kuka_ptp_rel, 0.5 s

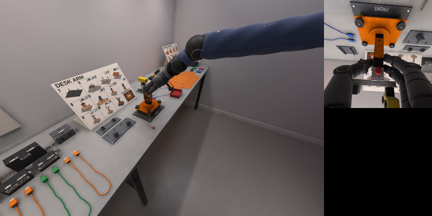R joints 119 33 -108 119 -36 0 28, 735 115 950, 33 63 -70, -89 45 0, 22, tips 0 -23 176, 15 22 178, -15 21 178. Torso joints 455. Base. Head 3 38. Camera 142 0 1283, 78 4 -62, 5 -100 0

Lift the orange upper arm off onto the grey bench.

PTP_REL {A1 0.91, A2 0.11, A3 0.87, A4 -0.32, A5 -0.86, A6 1.27, A7 0.63}
GRIP(7.7)
